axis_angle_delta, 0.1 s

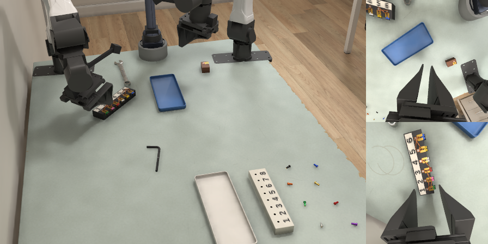R 351 -156 58, -19 15 -97, 63 78 0, 53. L 211 83 143, -8 -11 -99, -80 60 0, 17. Camera 1439 -39 731, -81 8 -58, 11 99 -2

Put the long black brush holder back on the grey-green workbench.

right position: -4.3 2.7 0.0; rotation: -0.75 -0.64 0.13 7.9; gripper: 5.2
left position: -0.3 0.4 0.1; rotation: 0.58 0.68 -0.44 0.6
